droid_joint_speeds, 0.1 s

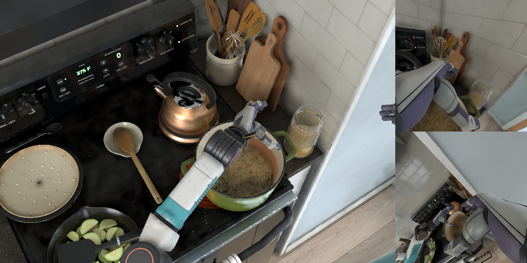R joints 68 36 -22 117 -95 80 -81, 465 -38 414, -17 94 -29, 95 7 -30, 93, tips 15 -10 122, 21 103 119, 4 105 123, -13 105 119, -28 101 98. L joints 56 67 -42 112 75 -46 71, 572 210 233, 20 -76 -61, -97 -23 -3, 93, tips 15 19 117, 21 -113 114, 4 -114 117, -13 -114 114, -28 -110 93. Torso joints 435. Camera -179 405 1330, 55 0 -84, 3 -100 2

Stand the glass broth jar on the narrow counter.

done
